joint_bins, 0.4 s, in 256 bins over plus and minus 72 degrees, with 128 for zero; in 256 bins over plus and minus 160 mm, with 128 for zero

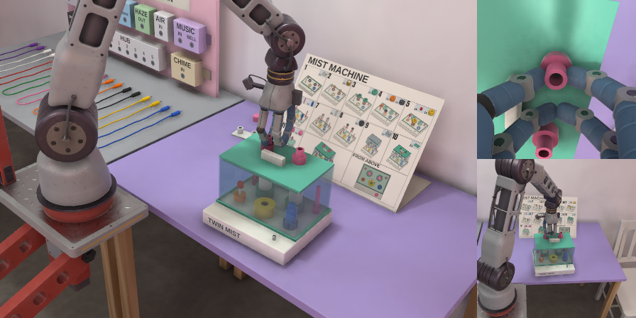R joints 37 16 116 0 48 -49, 665 -273 964, -1 0 -100, 97 23 -1, 14, tips 18 -15 147, 18 15 146, -18 6 144, -18 -6 144. Torso joints 363. Base. Camera -274 -971 1634, 64 55 -53, 66 -75 3

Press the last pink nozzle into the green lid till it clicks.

128 128 128 128 128 128 60 128 122 128 128 136 128 128 139 130 128 117 130 128 128 128 128
